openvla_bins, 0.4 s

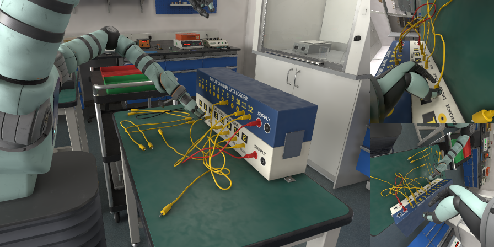R 54 -267 641, 56 82 12, -30 6 95, 9, tips 13 24 104, 13 54 105, 5 37 63. L 64 -24 1081, 61 58 53, -45 -29 84, 8, tips 12 -24 104, 13 -54 105, 6 -37 62. Base. Camera 458, -1 -92 -39

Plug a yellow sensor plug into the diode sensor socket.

128 128 128 128 128 128 28 128 128 128 128 128 128 128 128 128 128 129 129 128 128 128 24 128 127 128 128 129 128 128 128 128 128 128 128
